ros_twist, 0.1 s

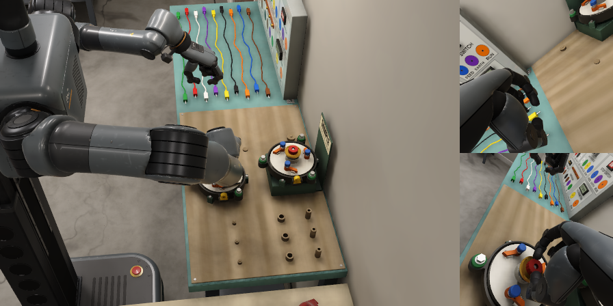R 451 11 72, -1 0 -100, 30 95 0, 9, tips 16 28 107, 25 62 109, 6 45 64, -13 42 57. L 424 299 117, 0 0 -100, -100 -1 0, 9, tips 17 -28 108, 25 -64 109, 6 -44 75, -13 -40 66. Base. Camera 367 -922 1148, 7 67 -74, 99 -10 1

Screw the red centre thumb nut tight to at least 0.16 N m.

right_twist: {linear: {x: 0.002, y: -0.005, z: 0.000}, angular: {x: 0.01, y: -0.07, z: -2.05}}
right_gripper: {position: 0.000}
right_thumb: {thumb_x: 0.000, thumb_y: 0.000, thumb_z: 0.000}
right_index: {index_x: 0.000, index_y: 0.000, index_z: 0.000}
right_middle: {middle_x: 0.000, middle_y: 0.000, middle_z: 0.000}
right_ring: {ring_x: 0.000, ring_y: 0.000, ring_z: 0.000}
left_twist: {linear: {x: 0.000, y: 0.000, z: 0.000}, angular: {x: 0.00, y: 0.00, z: 0.00}}
left_gripper: {position: 0.009}
left_thumb: {thumb_x: 0.000, thumb_y: 0.000, thumb_z: 0.000}
left_index: {index_x: 0.000, index_y: 0.000, index_z: 0.000}
left_middle: {middle_x: 0.000, middle_y: 0.000, middle_z: 0.000}
left_ring: {ring_x: 0.000, ring_y: 0.000, ring_z: 0.000}
cmd_vel: {linear: {x: 0.000, y: 0.000}, angular: {z: 0.00}}
